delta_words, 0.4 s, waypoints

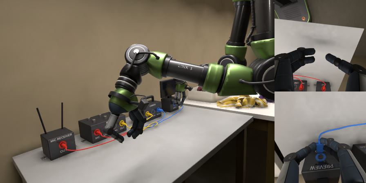R 265 327 1233, -10 100 1, -70 -6 -71, 11, tips 0 -17 143, 12 7 145, -12 14 145. L -47 233 516, 0 100 0, -72 0 -69, 24, tips 0 21 130, 12 -20 130, -12 -20 131. Base. Camera 385, -1 18 98, 100 7 0

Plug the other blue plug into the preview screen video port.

R left 21 up 3 away 21 ccw 1 tipleft 1 close 11t500519492i500484492m500485494 L right 0 open 1t500500500i500501500m500500500 B500500500
